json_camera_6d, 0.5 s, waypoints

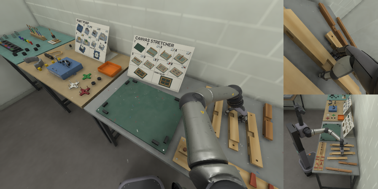R 534 126 656, 0 65 76, 89 34 -29, 54, tips 12 6 105, 18 73 106, 4 73 106, -10 75 102. Base. Head -8 49. Camera 585, 0 -65 -76
{"arm": {"position": [0.534, 0.126, 0.656], "rotation": [0.452, -0.676, 0.582, 0.892, 0.343, -0.294], "gripper": 0.054, "thumb": [0.012, 0.006, 0.105], "index": [0.018, 0.073, 0.106], "middle": [0.004, 0.073, 0.106], "ring": [-0.010, 0.075, 0.102]}, "base": [0.000, 0.000, 0.000], "head": [-0.144, 0.859]}

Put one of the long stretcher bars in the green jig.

{"arm": {"position": [0.535, 0.126, 0.657], "rotation": [0.444, -0.677, 0.587, 0.896, 0.333, -0.294], "gripper": 0.041, "thumb": [0.013, 0.011, 0.105], "index": [0.018, 0.064, 0.106], "middle": [0.004, 0.064, 0.106], "ring": [-0.010, 0.065, 0.102]}, "base": [0.000, 0.000, 0.000], "head": [-0.144, 0.859]}
